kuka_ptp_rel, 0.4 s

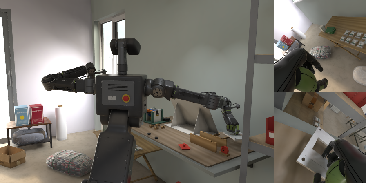R joints 23 75 -28 66 55 -108 137, 275 -682 76, 1 1 -100, -91 -42 -1, 26, tips 16 19 107, 16 75 108, 6 45 63, -10 43 56, -22 42 51. L joints 86 88 -56 144 78 -97 71, 330 327 309, 0 1 -100, -94 -34 -1, 9, tips 15 -29 124, 15 -64 125, 7 -44 74, -10 -40 66, -22 -39 60. Torso joints 422. Base. Camera -1323 -425 571, 96 24 -14, 24 -97 0

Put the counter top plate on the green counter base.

R: PTP_REL {A1 11.08, A2 3.26, A3 -17.17, A4 0.07, A5 6.98, A6 3.49, A7 2.42}
R: GRIP(10.1)
L: PTP_REL {A1 0.16, A2 -0.12, A3 0.14, A4 -0.10, A5 0.19, A6 -0.22, A7 -0.05}
L: GRIP(9.2)
SET_torso({t1 -1.1})
